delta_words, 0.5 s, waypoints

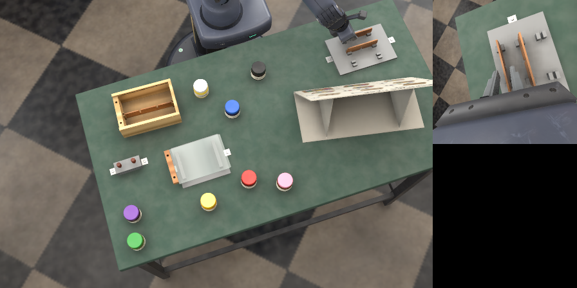R 414 1607 970, 52 84 17, 30 0 -95, 25. Base. Camera 1652, -4 94 33, 100 5 0

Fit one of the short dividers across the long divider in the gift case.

R right 0 tipaway 0 close 25 B500500500
